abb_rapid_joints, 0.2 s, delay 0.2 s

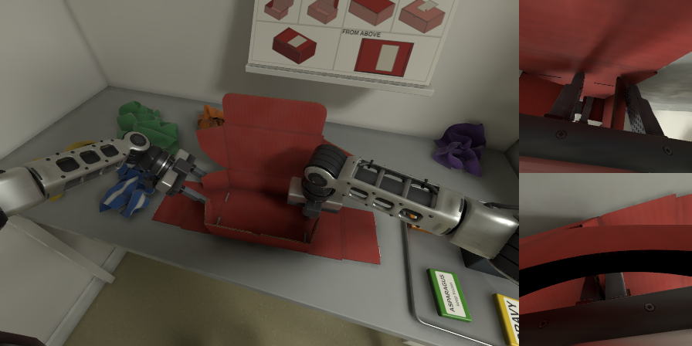R joints 54 23 -77 93 48 -86 73, 439 -64 856, 16 -1 -99, -10 -100 0, 3. L joints 46 48 -67 68 122 -64 81, 465 204 860, -1 -77 -64, 100 -6 5, 50. Torso joints 487. Base. Head 9 49. Camera 115 12 1358, 65 10 -75, 15 -99 0
T_ROB_R: MoveAbsJ [53.7,22.8,-77.4,93.3,48.2,-86.2,73.0], vmax, fine, tool0;
T_ROB_R: g_MoveTo 2.5;
T_ROB_L: MoveAbsJ [46.3,48.0,-67.1,68.2,122.4,-64.0,80.8], vmax, fine, tool0;
T_ROB_L: g_MoveTo 50.0;
Set_torso [487.2];
Set_base [0.0,0.0,0.0];
Set_head [8.6,48.7];

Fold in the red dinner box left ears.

T_ROB_R: MoveAbsJ [53.1,22.6,-77.6,91.5,49.1,-85.1,71.7], vmax, fine, tool0;
T_ROB_R: g_MoveTo 0.0;
T_ROB_L: MoveAbsJ [45.0,53.7,-69.8,84.2,120.2,-55.9,89.3], vmax, fine, tool0;
T_ROB_L: g_MoveTo 73.2;
Set_torso [486.3];
Set_base [0.1,0.0,0.0];
Set_head [8.6,48.6];
